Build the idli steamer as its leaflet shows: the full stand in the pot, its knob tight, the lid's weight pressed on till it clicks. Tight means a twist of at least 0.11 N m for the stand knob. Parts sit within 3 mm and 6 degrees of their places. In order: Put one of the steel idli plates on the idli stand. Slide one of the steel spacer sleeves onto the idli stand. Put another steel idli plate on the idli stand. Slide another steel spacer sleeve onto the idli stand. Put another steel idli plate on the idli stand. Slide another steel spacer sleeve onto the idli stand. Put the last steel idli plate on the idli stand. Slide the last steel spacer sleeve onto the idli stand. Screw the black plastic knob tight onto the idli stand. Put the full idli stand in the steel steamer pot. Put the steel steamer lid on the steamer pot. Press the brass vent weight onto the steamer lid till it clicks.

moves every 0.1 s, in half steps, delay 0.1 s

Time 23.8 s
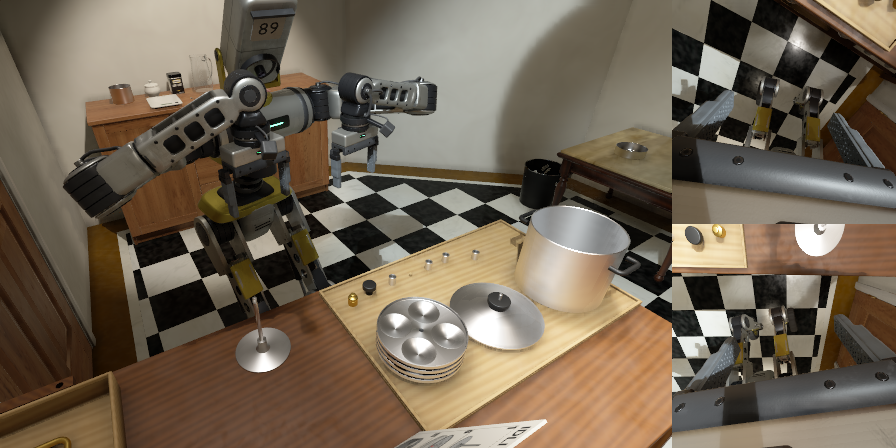C533 R457597421500600500427500431110e396575398 L505610473500600500427500431110e552576524

hold
B501500496
B505500486
B511500473
B516499459
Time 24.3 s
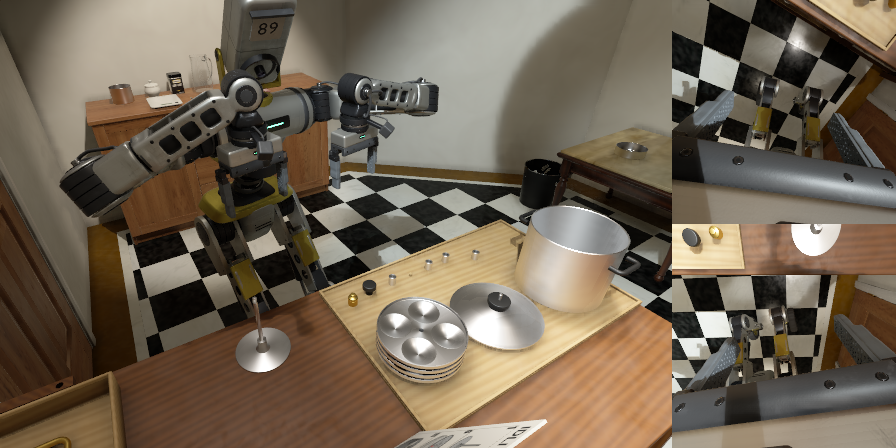C533 R455597419500600500425500433110e395575398 L505610471500600500425500433110e553576522

R499502498 B521499447
L499500498 B524499438
R499500498 B527499431
L499500498 B528498427
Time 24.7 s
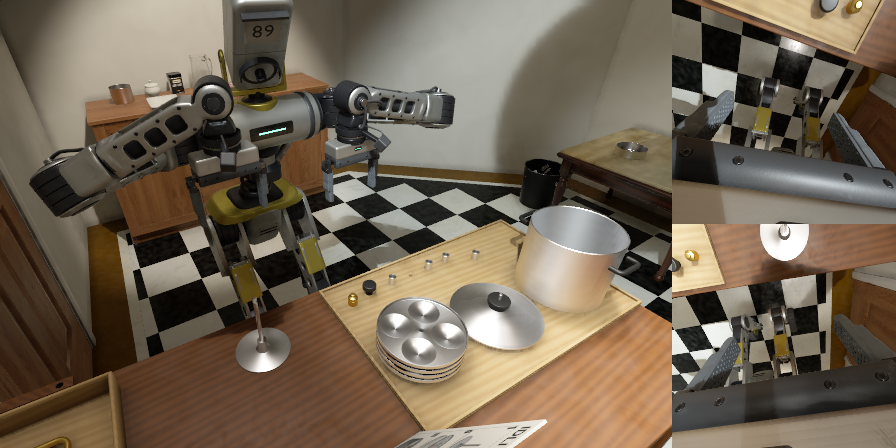C533 R446598411500600500417500444110e382575399 L502610455500600500417500444110e557576497

B529498425
B528498426
B527498430
B524498436
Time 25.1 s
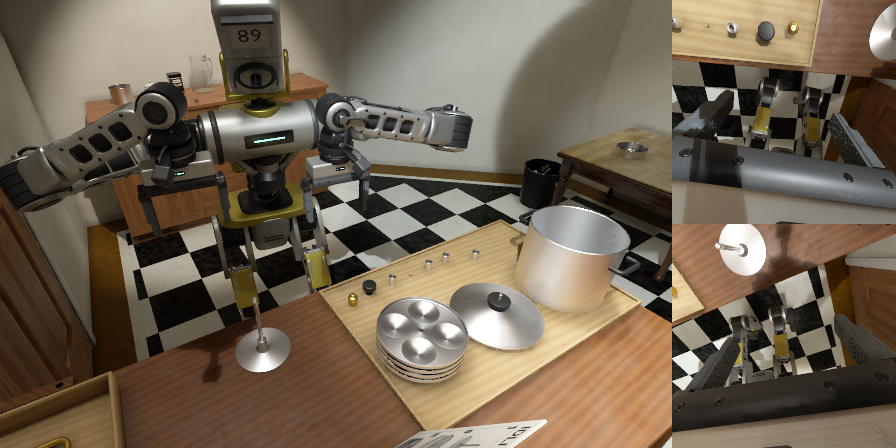C533 R427597400500600500406500466110e364575403 L493610428500600500406500466110e557576461

B521499445
B516499456
L501500502 B512499469
L501500502 B507500483
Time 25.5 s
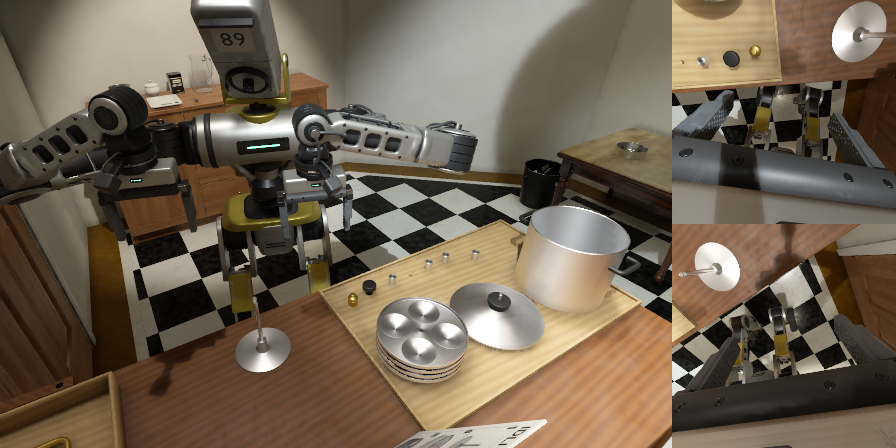C533 R414598396500600500402500481110e351575409 L483611414500600500402500481110e551576433

B502500492
R503500501 B499500490
L501500502 B499500485
R500500500 B500500488
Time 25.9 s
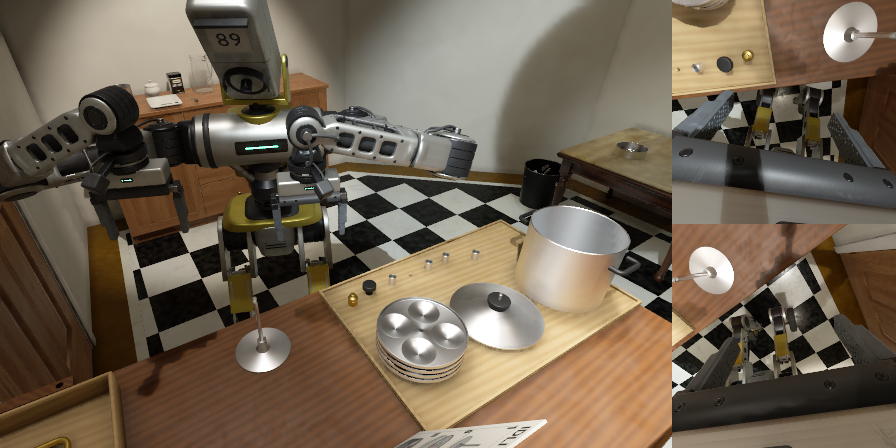C533 R411597396500600500401500485110e348575411 L481610412500600500401500485110e548576428

hold
hold
hold
hold
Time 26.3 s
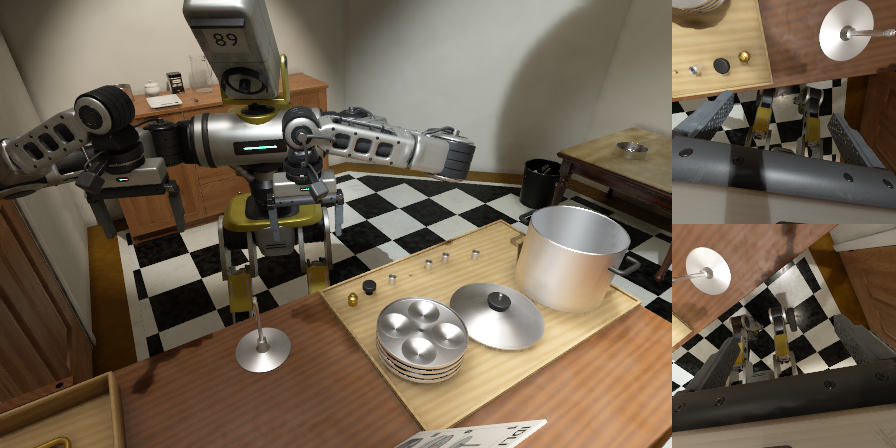C533 R409597397500600500401500486110e347575413 L480611411500600500401500486110e547576426

R471500500e475492524 L536514493500488500460e532492527
R442500500e451484549 L572528485500476500460e563498551
R428500500e443484562 L591534482500470500460e571514563
R430500499e451490559 L596538482500470500460
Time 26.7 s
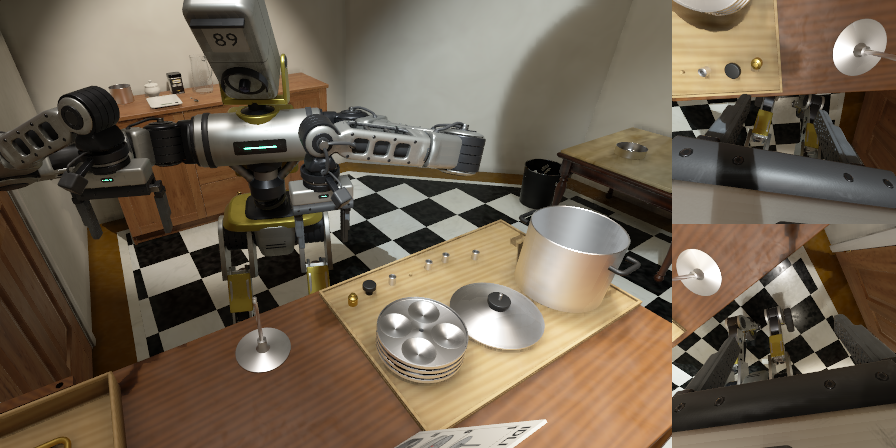C533 R402597397500600500401500486110e342573418 L489614409500600500403500475065e554576431

R440500500e461492553 L599538479500468500460
R454500500e473494539 L599538479500468500482
R474500501 L598538480499468498500
R490500499 L596538479499468498500
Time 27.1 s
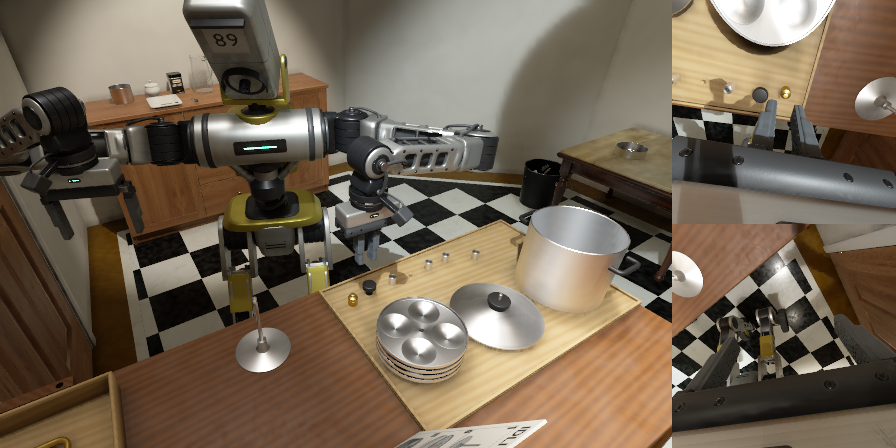C533 R391598397500600500401500486110e333571429 L508622406499600500410500456018e567581445

L598538480500468500500
L598538480500468500500
L598538480499468498500
L593536481499470498500
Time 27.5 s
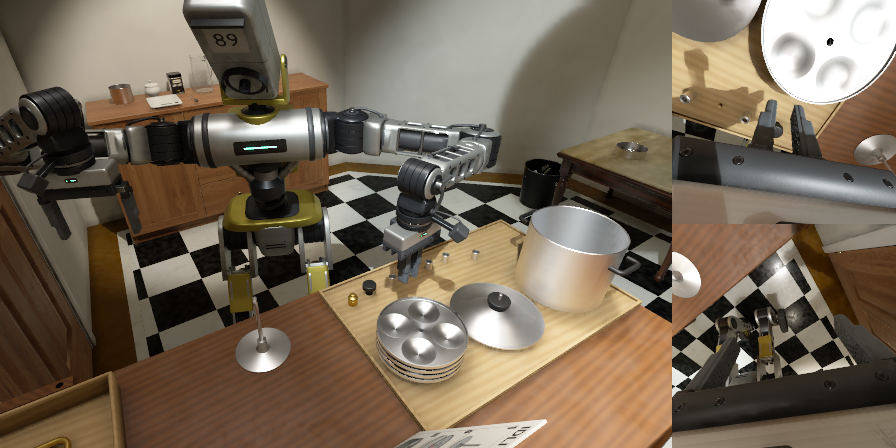C533 R389598397500600500401500486110e332571430 L532631401500600500425500433018e573585458

L578530484500476500500
L559522487500480500500
L532512493
L511504498
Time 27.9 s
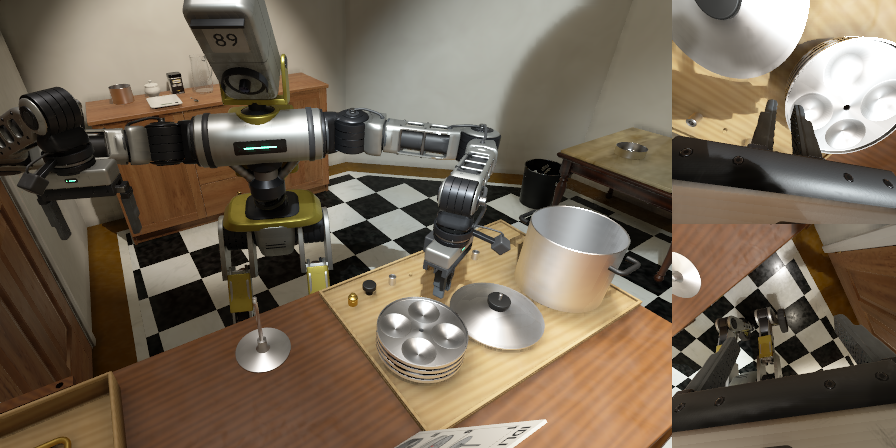C533 R389598397500600500401500486110e332571430 L546636398499600500437500422018e575587464

hold
hold
L494512494499498498500
L492526491e496500486
L493532493
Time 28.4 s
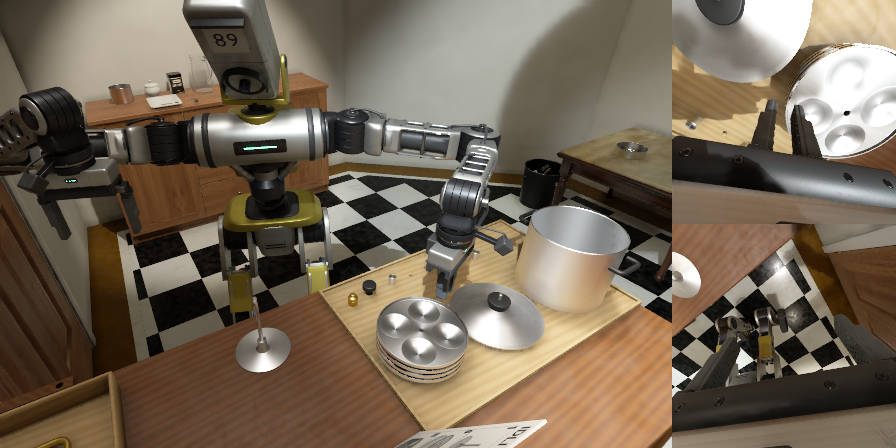C533 R389598397500600500401500486110e332571430 L547637398500600500438500421018e575587464

L498526497500500500500
L500518500
L500510500
hold
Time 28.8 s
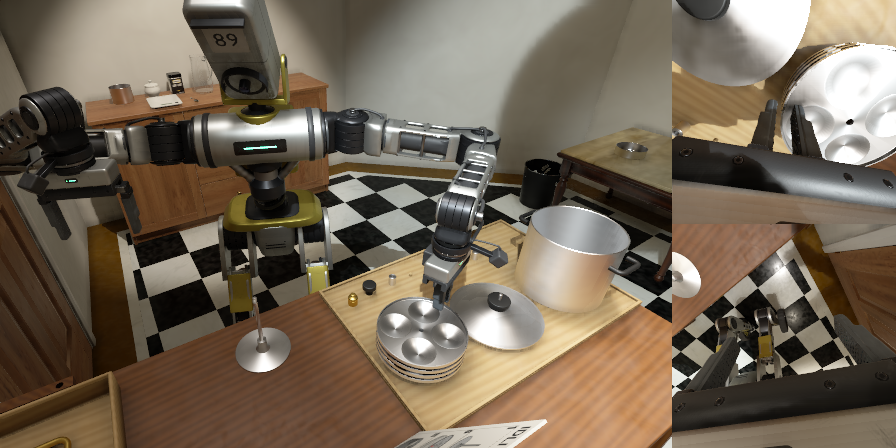C533 R389598397500600500401500486110e332571430 L546643396500600500439500421018e575588463

hold
L500502500500500500482
hold
hold
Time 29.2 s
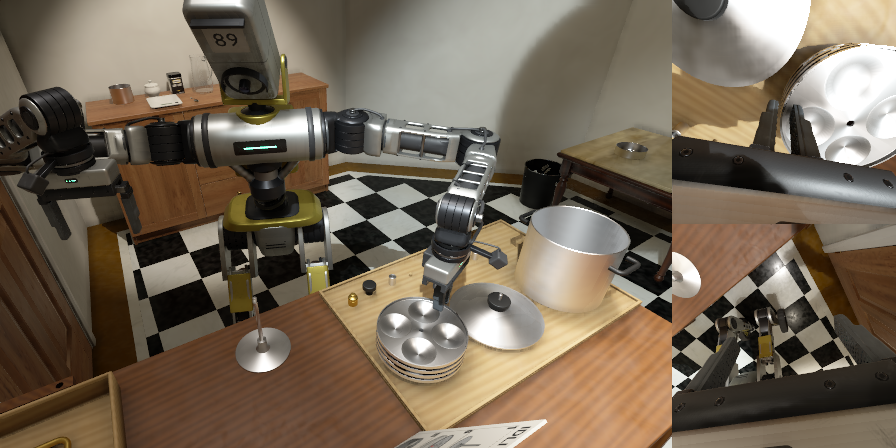C533 R389598397500600500401500486110e332571430 L546644396500600500439500421004e575588463

hold
L501498502
L501488502
L500472500
L493446497
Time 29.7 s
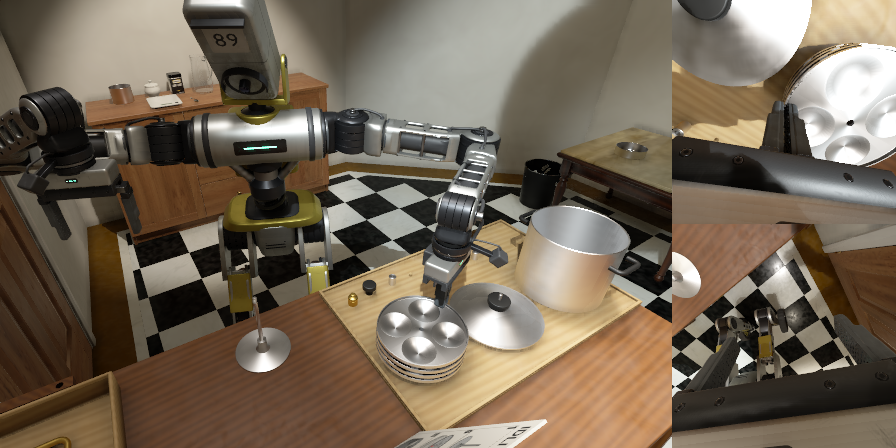C533 R389598397500600500401500486110e332571430 L546642397501600500439500421004e575588463

L481426493
L455426487
L429436480
L412452477
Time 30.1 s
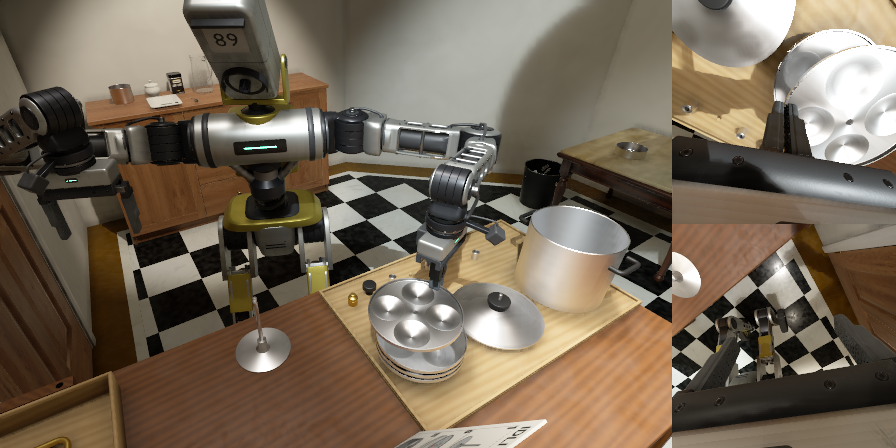C533 R389597397500600500401500486110e332571430 L540628395501600500439500421004e574585459

L406464474e466482434
L401472475e460482433
R500500500 L400476473e451480430
L400480473
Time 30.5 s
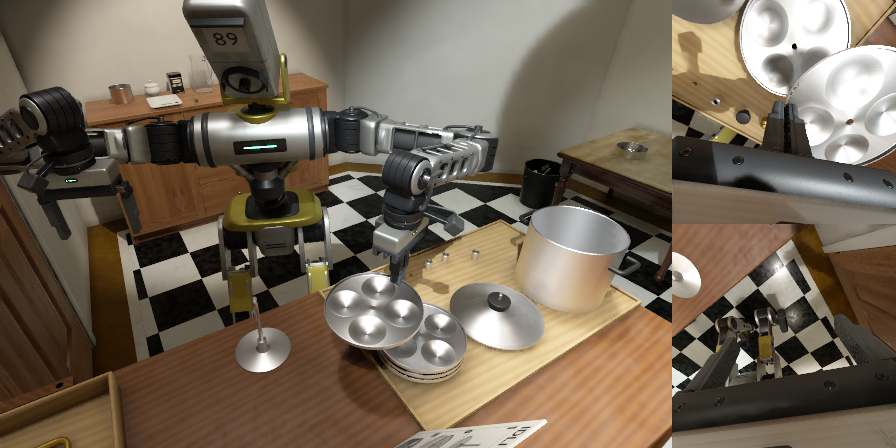C533 R389598397500600500401500486110e332571430 L519621389501600500439501421004e566581445

L399482471
L398482474
L398482474
L400482473
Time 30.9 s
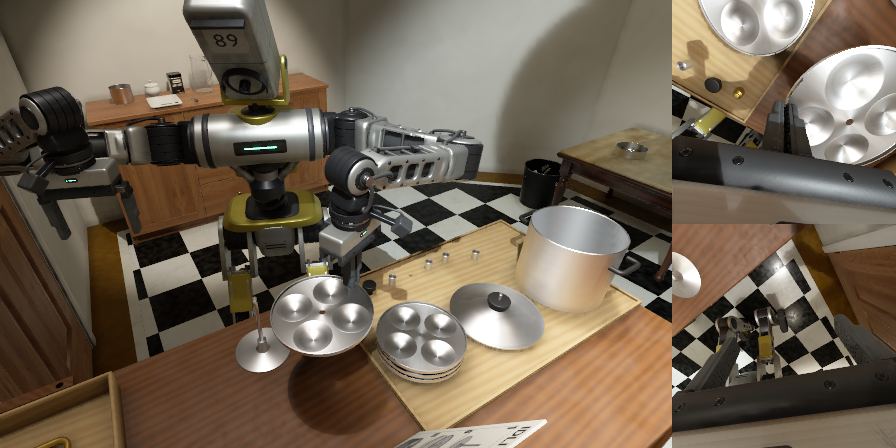C533 R389597397500600500401500486110e332572430 L498617383501600500439501421004e553578430

L400484473
L400490473e419482458
L403498474
L423510479
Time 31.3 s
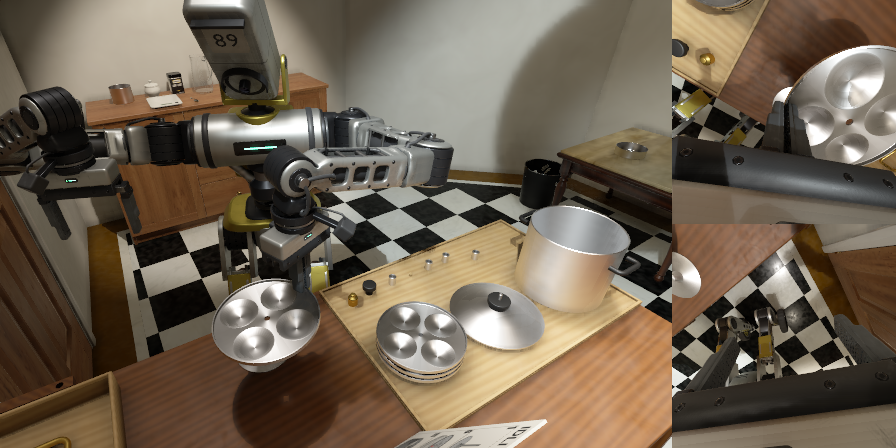C533 R389597397500600500401500486110e332571430 L479614378501600501439501421004e536575419

L451522487
L478518493
L493506497
hold
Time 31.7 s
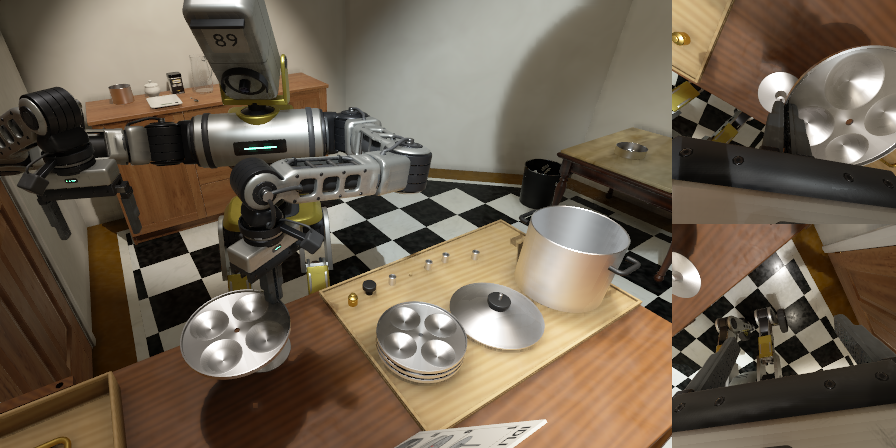C533 R389597397500600500401500486110e332571430 L467617375501600500439501421004e525576415

hold
L504500531499500503500
L507500565498500504500
L509500585495500503500
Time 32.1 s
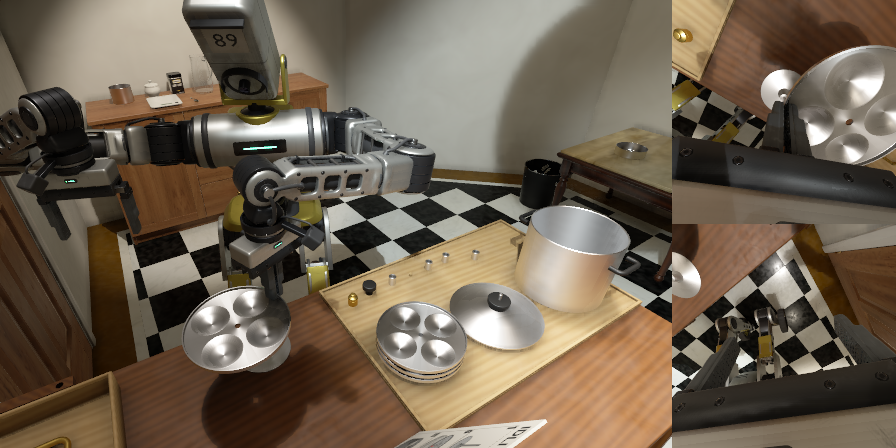C533 R389598397500600500401500486110e332571430 L467618377500600500439500421004e527576415

L508502588497500502500
L506506573498500504500
L506510552e525502512
L503516529
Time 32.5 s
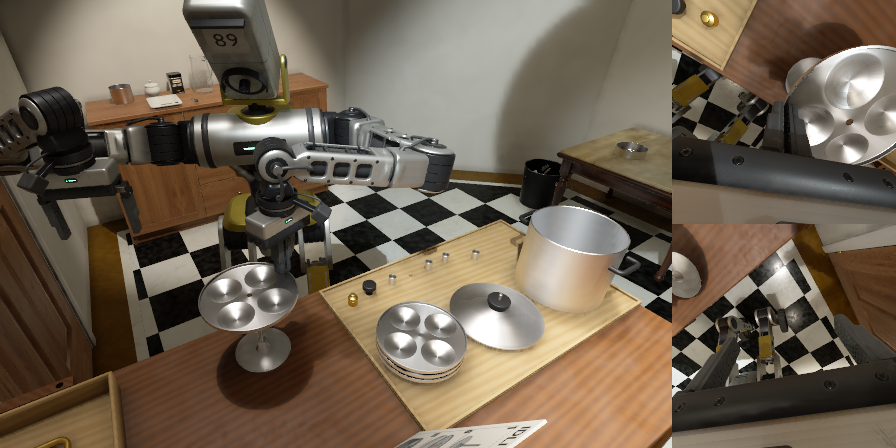C533 R389597397500600500401500486110e332571430 L468618396497600496439495421004e537578419

L502518513
L501518504
L500518500
L500516500
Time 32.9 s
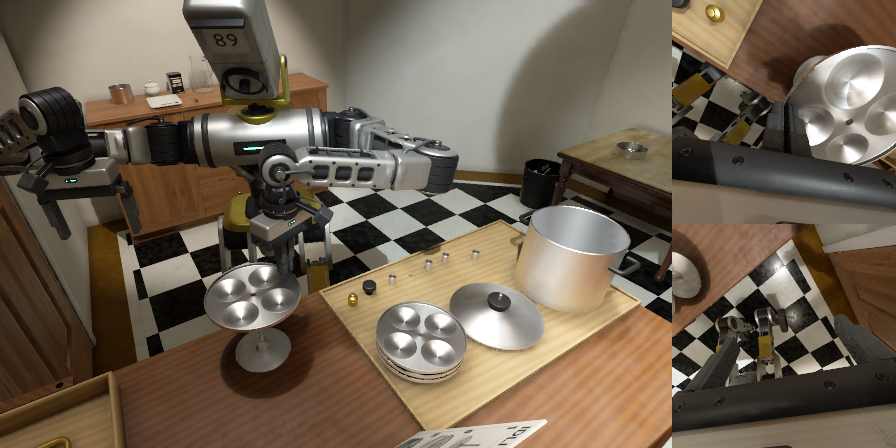C533 R389597397500600500401500486110e332571430 L469622399497600497439496421004e539579420

L500514500
L500508500
hold
L500500500
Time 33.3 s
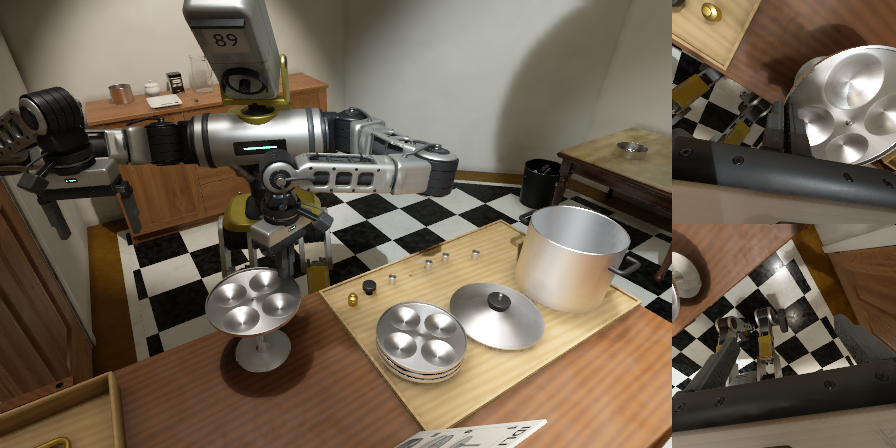C533 R389597397500600500401500486110e332571430 L469625399497600497439496421004e539581420

hold
L500504500
L500530500
L500556500
L500572500
L500578500502500499500
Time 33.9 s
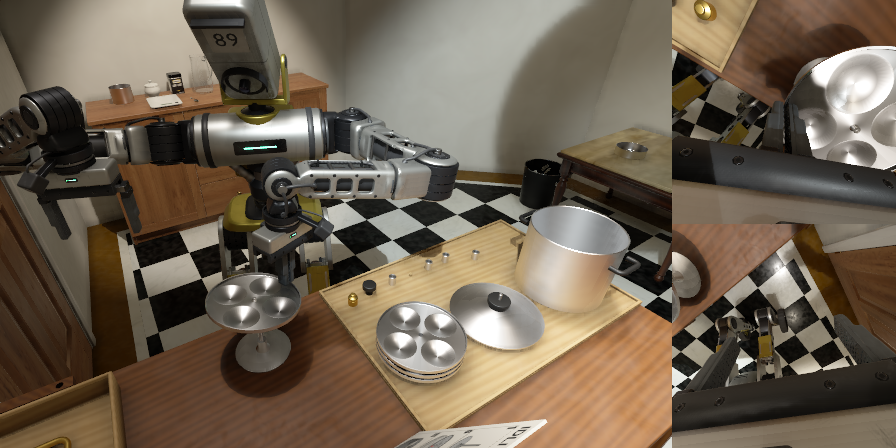C533 R389597397500600500401500486110e332571430 L469630399496600496439494421004e540584420

L500572500
L500566500
L500550500e502518503
L500532500500500500515
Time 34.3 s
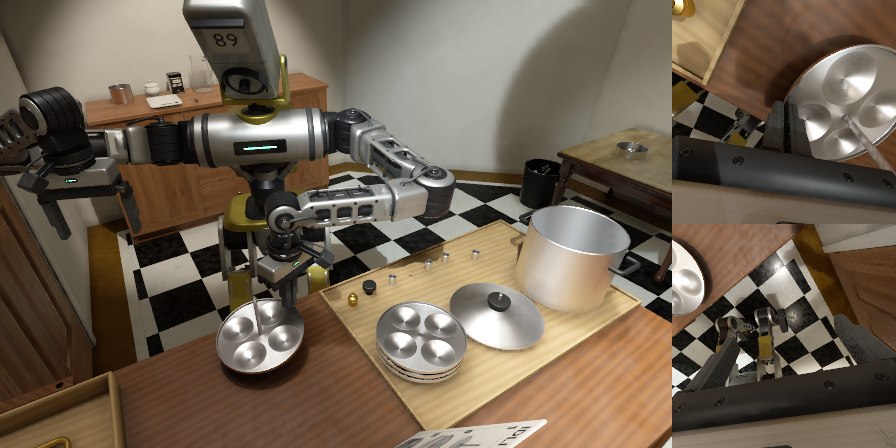C533 R389597397500600500401500486110e332571430 L469646398497600497439496421004e540592421

L500514500500500500514
hold
L500500500
hold
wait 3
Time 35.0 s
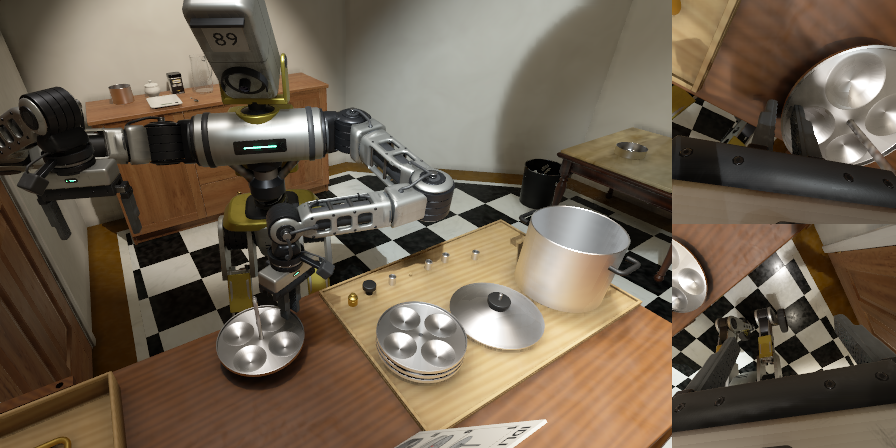C533 R389597397500600500401500486110e332571430 L469651399497600497439496421018e539594421

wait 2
L516476516501500502514
L534454533503500505500
L554460553508500509500
L566482566512500511500
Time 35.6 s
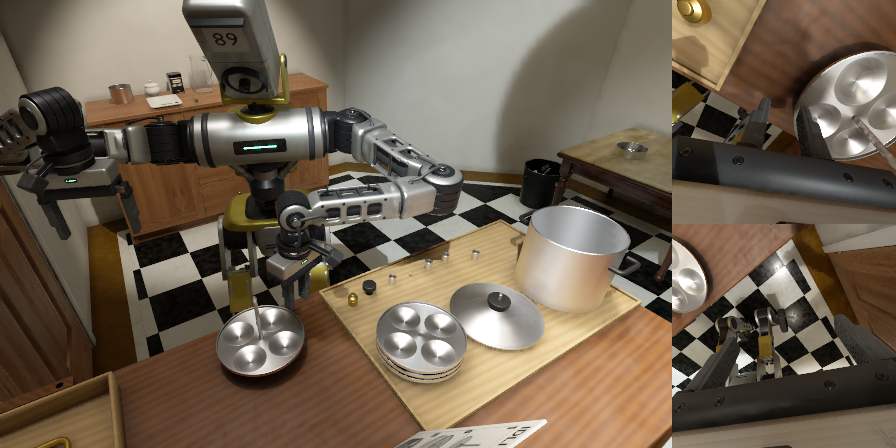C533 R389597397500600500401500486110e332571430 L474645403495600498439495421032e544592423

L574496568512500511500
L579500565513500513500
L586502556513500513500
L590502548513500513500
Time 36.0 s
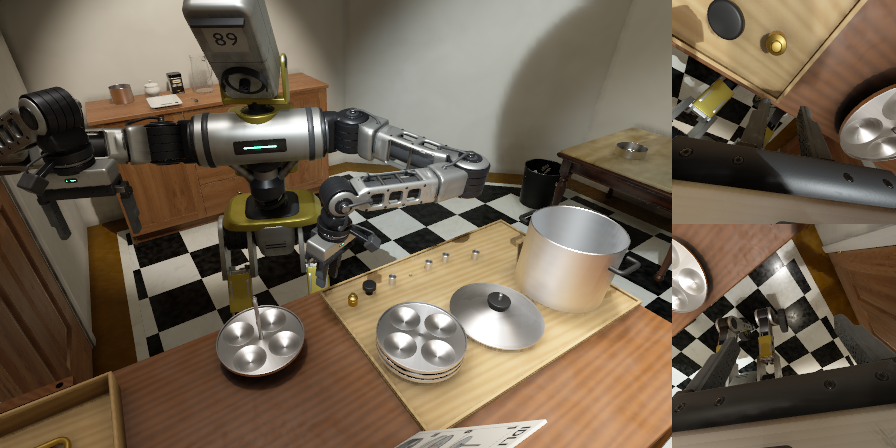C533 R389597397500600500401500486110e332571430 L490643417485599507440497420032e562592439

L594502540513502513500
L595502535514502510500
L595502528514500510500
L593500524512500511500
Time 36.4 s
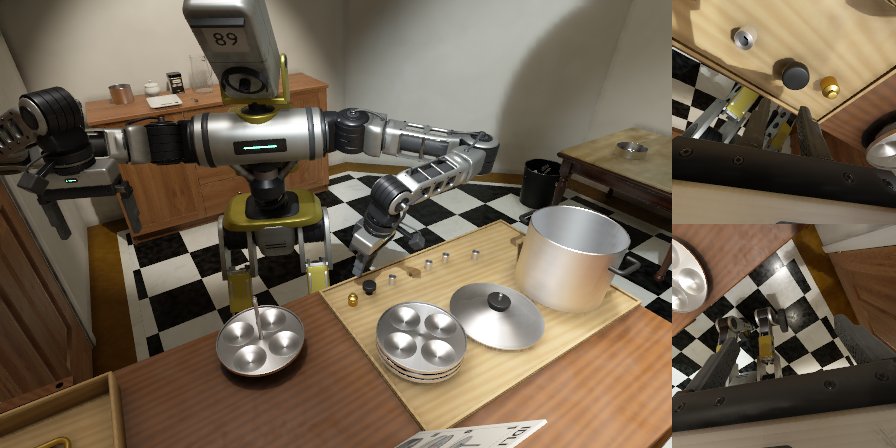C533 R389597397500600500401500486110e332571430 L510644426477596516439499421032e575591463

L580500519509500511500
L559500513507502507500
L532500505
L511500502503500501500
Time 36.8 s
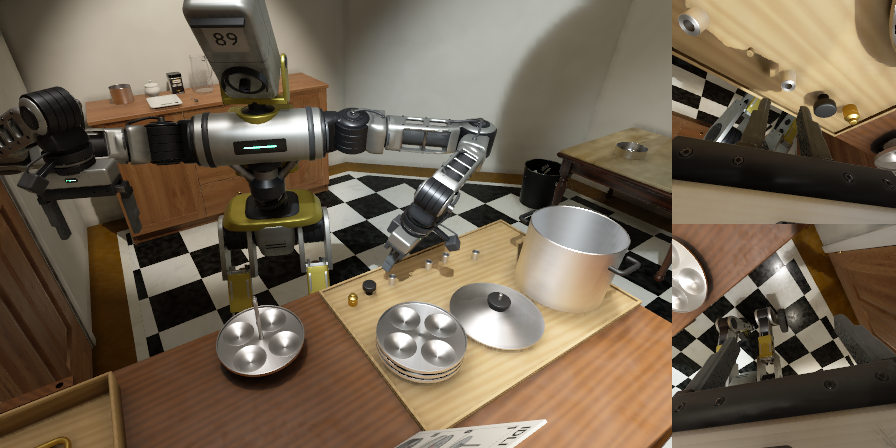C533 R389597397500600500401500486110e332571430 L525644429470593522439499421032e578588479

hold
hold
L498518494
L496536491
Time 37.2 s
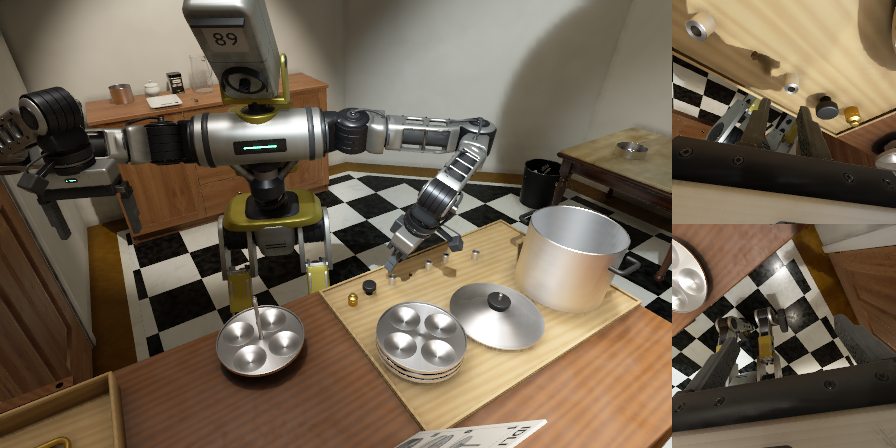C533 R389597397500600500401500486110e332571430 L526644429470593523439500421032e578588479

L497542492
L499536496
L499526498499500498500
L500518500
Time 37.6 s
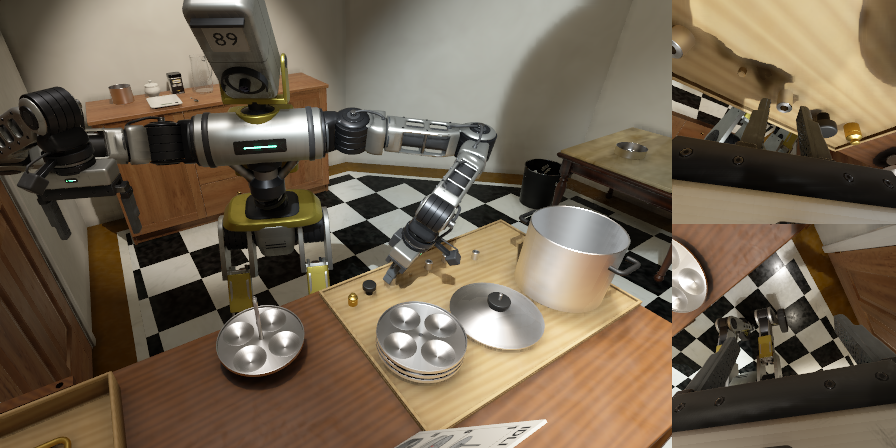C533 R389597397500600500401500486110e332571430 L525652428470593523439500421032e578590477

hold
hold
L500500500
L500500500500500500468
hold
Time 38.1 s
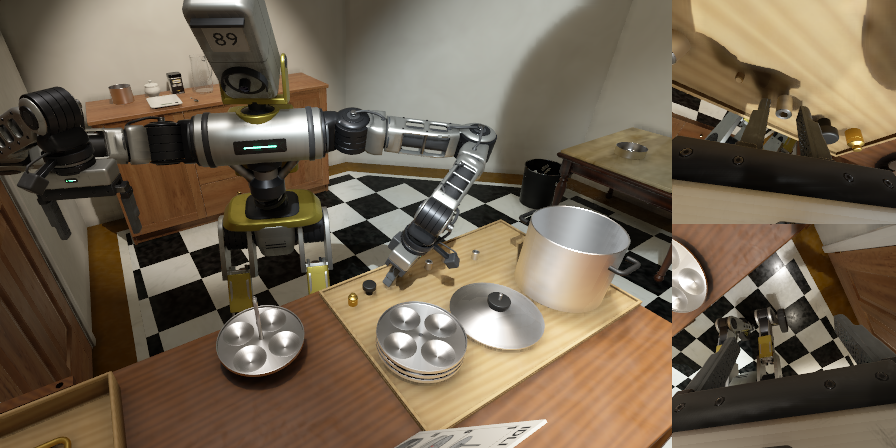C533 R389597397500600500401500486110e332571430 L525654428471593523439500421032e578591477

hold
hold
L500494500
L500480500
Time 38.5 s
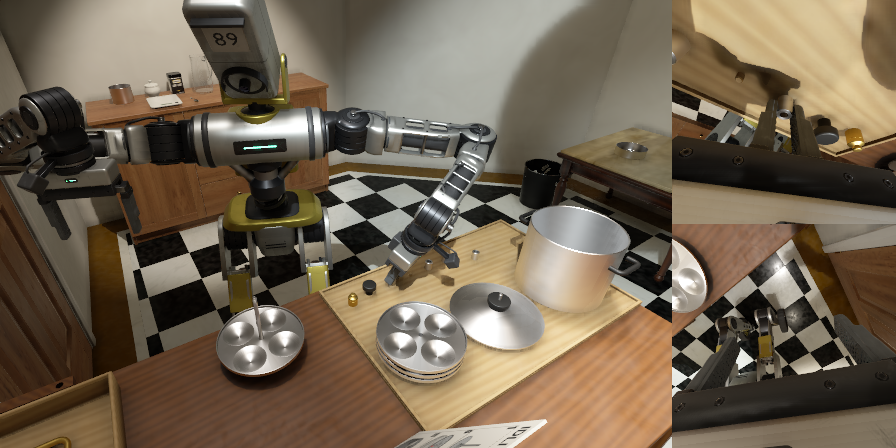C533 R389597397500600500401500486110e332571430 L525654428471593523439500421017e578591477

L493462493
L478444486
L459438472e493492454
L441442458e485492428
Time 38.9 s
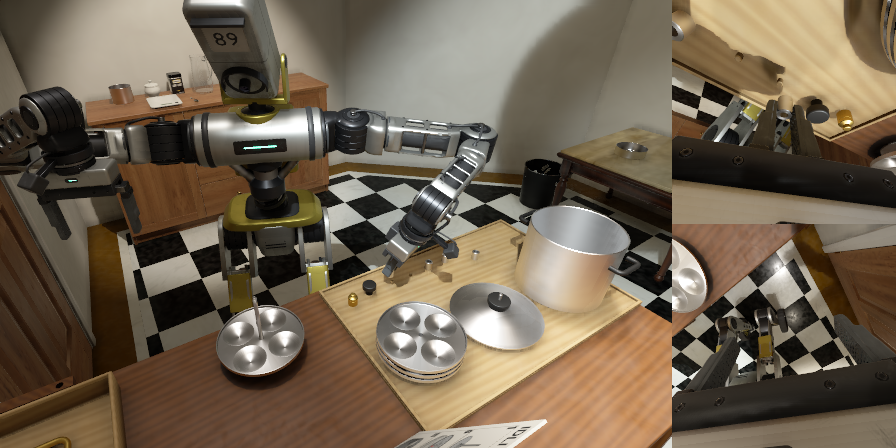C533 R389597397500600500401500486110e332571430 L522645426471593522439500421017e577590475

L427450448
L423454446
L422456444
L422460444
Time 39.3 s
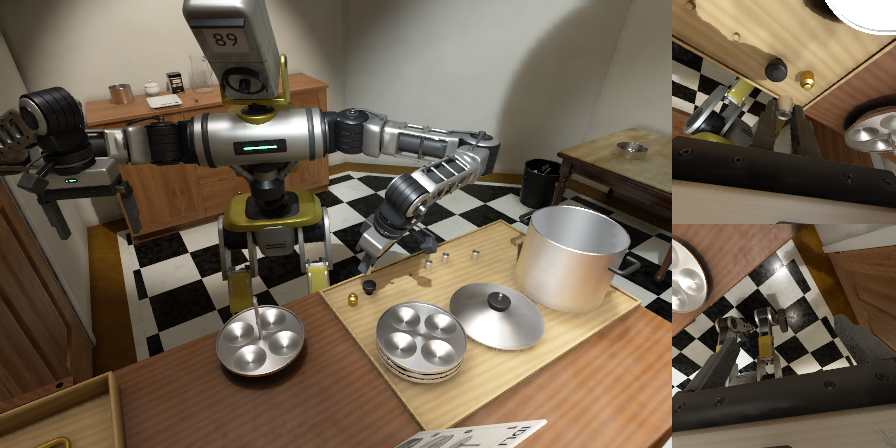C533 R389597397500600500401500486110e332571430 L507634415471593523439501421017e573589457

L421460442
L421460442e444480420
L422460444
L420462445
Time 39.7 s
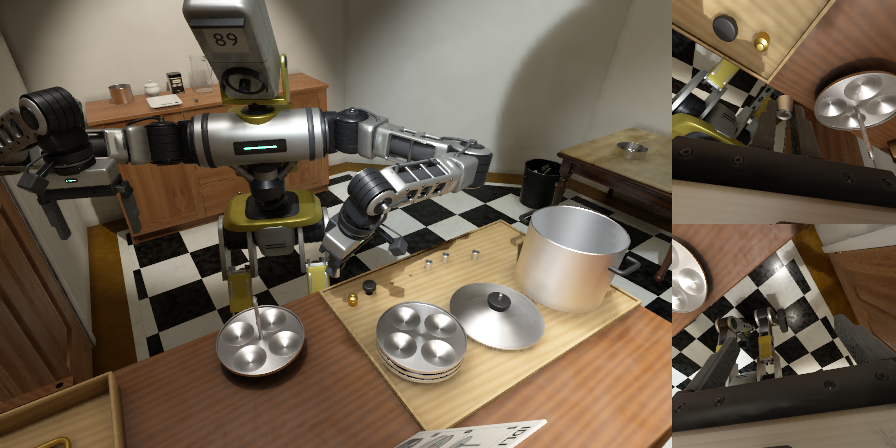C533 R389597397500600500401500486110e332571430 L490625402471593523439501421017e562586438

L421462442
L421462442
L421466442
L419470444
